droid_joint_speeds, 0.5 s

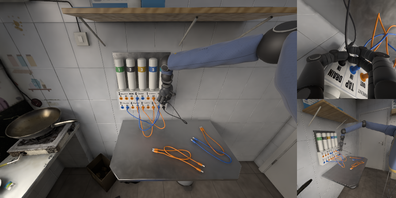R joints 114 16 -118 89 -66 3 30, 924 -35 292, 34 -5 -94, -62 74 -26, 0, tips 0 -7 155, 15 13 159, -15 15 161. Torso joints 713. Base. Head 7 31. Camera 141 6 773, 85 11 -51, 13 -99 0

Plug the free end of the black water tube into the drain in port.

[0.00, -0.01, 0.00, -0.01, 0.00, 0.00, 0.00, 1.00, 0.000, 0.008, -0.005, 0.000, -0.008, -0.005, 0.000, -0.005, -0.003, 0.000, 0.000, 0.000, 0.000, 0.00, 0.00]
